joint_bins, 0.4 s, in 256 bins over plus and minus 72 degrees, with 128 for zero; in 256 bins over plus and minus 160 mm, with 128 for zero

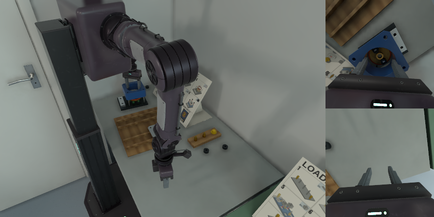R joints 40 104 -126 120 -6 -20 -72, 66 -425 835, 0 0 -100, -41 -91 0, 48. L joints -35 -1 2 125 -1 -90 36, 276 229 866, -1 0 -100, -60 80 0, 70. Torso joints 853. Base. Camera -213 -849 1590, 43 66 -61, 83 -56 -2

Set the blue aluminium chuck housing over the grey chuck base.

128 128 128 128 128 128 128 111 128 128 128 128 126 127 124 208 128 128 128 128
